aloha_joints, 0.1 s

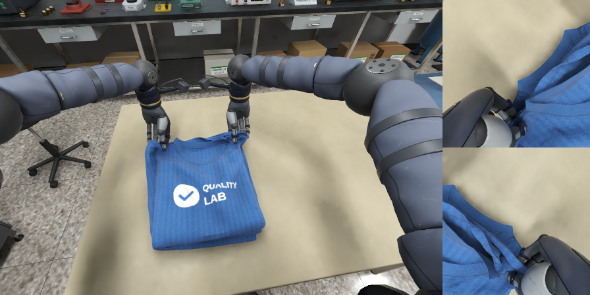R joints 96 18 -112 62 111 -82 40, 562 -108 78, -71 0 -70, 70 0 -71, 0, tips 17 45 122, 21 58 127, 1 55 126, -13 48 122, -27 50 110. L joints 97 19 -113 63 110 -81 32, 562 128 78, -71 9 -70, -70 9 71, 0, tips 22 -45 122, 21 -61 127, 4 -56 125, -12 -51 122, -27 -52 109. Torso joints 637. Base. Head -7 49. Camera 128 -9 546, 66 -8 -75, -12 -99 0
[1.689, 0.329, -1.979, 1.092, 1.928, -1.422, 0.563, 0.00, 0.022, -0.045, 0.122, 0.021, -0.061, 0.127, 0.004, -0.056, 0.125, -0.012, -0.051, 0.122, -0.027, -0.052, 0.109, 1.676, 0.307, -1.955, 1.081, 1.931, -1.426, 0.699, 0.00, 0.017, 0.045, 0.122, 0.021, 0.058, 0.127, 0.001, 0.055, 0.126, -0.013, 0.048, 0.122, -0.027, 0.050, 0.110, 0.637, 0.000, 0.000, 0.000, -0.121, 0.850]

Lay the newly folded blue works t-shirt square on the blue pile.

[1.676, 0.318, -1.978, 1.067, 1.932, -1.431, 0.551, 0.00, 0.021, -0.077, 0.102, 0.019, -0.032, 0.114, 0.005, -0.046, 0.120, -0.012, -0.051, 0.122, -0.027, -0.052, 0.109, 1.662, 0.299, -1.954, 1.059, 1.932, -1.429, 0.688, 0.00, 0.021, 0.079, 0.101, 0.020, 0.031, 0.113, 0.004, 0.042, 0.119, -0.013, 0.048, 0.122, -0.027, 0.051, 0.110, 0.637, 0.000, 0.000, 0.000, -0.119, 0.850]
